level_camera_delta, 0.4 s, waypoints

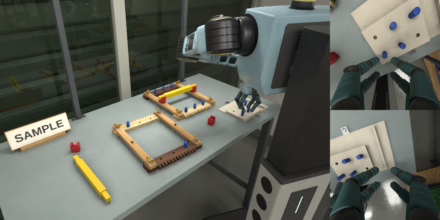R 515 533 1126, -1 100 0, 91 1 42, 24, tips 19 -20 131, 19 20 131, -19 20 131, -19 -20 131. L 389 570 1002, 0 100 0, 98 0 18, 23, tips 19 20 131, 19 -20 131, -19 -19 131, -19 20 131. Base. Camera 641, 0 50 86, 100 -1 0

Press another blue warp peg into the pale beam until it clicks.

R500500500500500500499t500499500i500500500m500500500r500500500 L499535500500500500501t500500500i500500501m500500500r500500500 B500500500
